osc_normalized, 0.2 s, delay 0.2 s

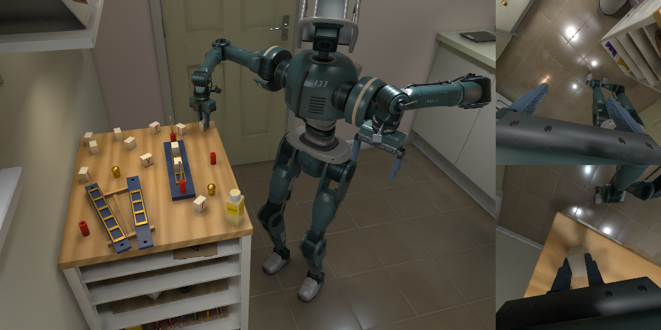R 288 -389 1012, 0 0 -100, -14 99 0, 25. L 309 382 1209, 0 0 -100, 0 -100 0, 110. Base. Camera 1179 680 1845, -59 -53 -61, -68 73 2

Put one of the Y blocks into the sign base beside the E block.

[0.050, 0.050, 0.093, 0.000, 0.000, 0.000, 0.99, 0.000, 0.000, 0.000, 0.000, 0.000, 0.000, -1.00, 0.000, 0.000, 0.000]
